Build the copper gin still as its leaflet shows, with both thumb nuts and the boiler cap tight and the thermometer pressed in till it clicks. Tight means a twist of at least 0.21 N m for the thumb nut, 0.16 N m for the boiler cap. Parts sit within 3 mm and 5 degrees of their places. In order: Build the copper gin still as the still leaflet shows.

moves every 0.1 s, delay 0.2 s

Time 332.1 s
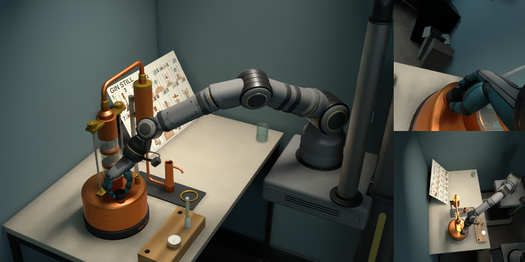C532 R444736545501600499407500463026t510521604i518560605m503559605e539658557

R501498503501553502500t512520494m501489497
R501497500501535502500
R501497498501517502500t513519494i498482495m500494498
hold
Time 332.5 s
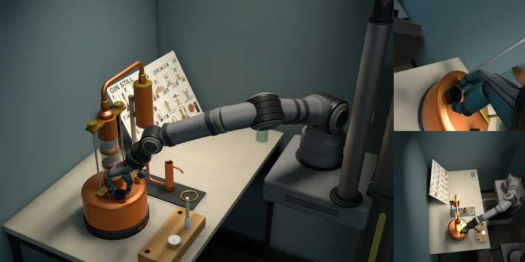C532 R445737546501600498404501529022t506524603i519560605m504556604e544665539

hold
Rt515519494m500497499
Rt511515496i498487496m500498499
Rt504505499i499495499m500499500
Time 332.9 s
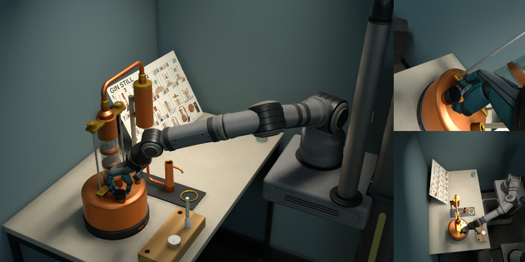C532 R444737546500600499407500537021t506524603i519560605m503555604e546669536

R500499498t500499500i500501500m500501500
Rt501498500i500501500m500501500
R501497499t502498500i500502500m500501500e501502498
R501487499t502498500i500502500m500502500e503497498
R502477499t503493501i500505500m500506500e504492498
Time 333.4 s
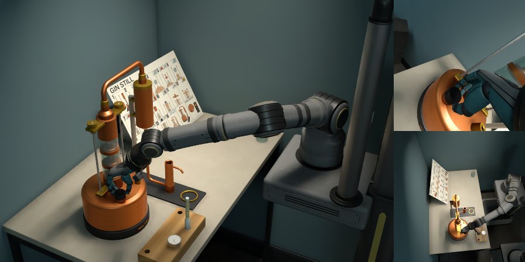C532 R444736546500600499407500537023t504523603i519561605m503557605e546669536

R504472497500502500500t506486501i499511500m501512500
R509475493500504500500t506482501i499515500m501517500
R518481483500510500500i499510500m500513500
R528488474500515500500t503493500i499503499
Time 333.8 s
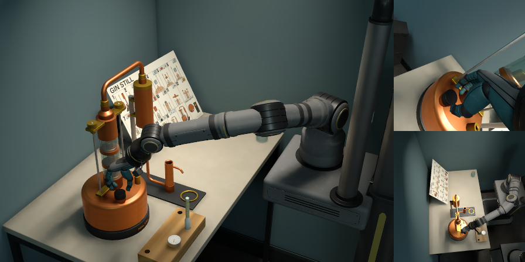C532 R445731545500600499407500538037t507516604i519567606m503563605e547667535

R538497466500519500500
R545506463500521500500i499499500
R549518464500521500500
R550528468500520500500e537522470
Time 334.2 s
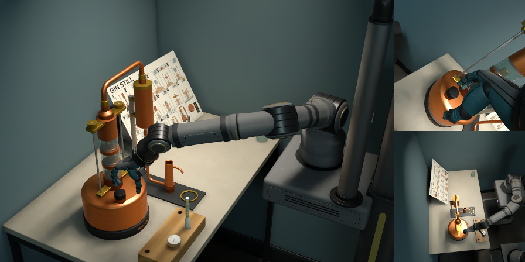C532 R451726539499600499412500548060t512503604i518576605m503576605e554666528

R550537474500516499500e536524474
R548543480500512499500
R545546486500508499500
R539546490500506500500
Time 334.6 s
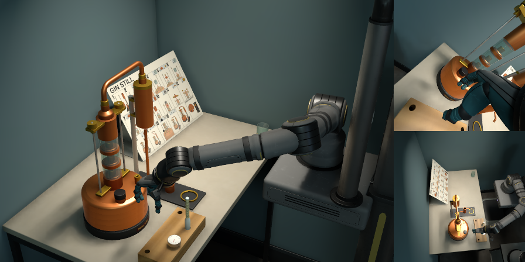C532 R468734526499600499427500568060t512503604i517576605m503576605e567671517

R528539494
R516530497500503500500
R507519500
R503511501
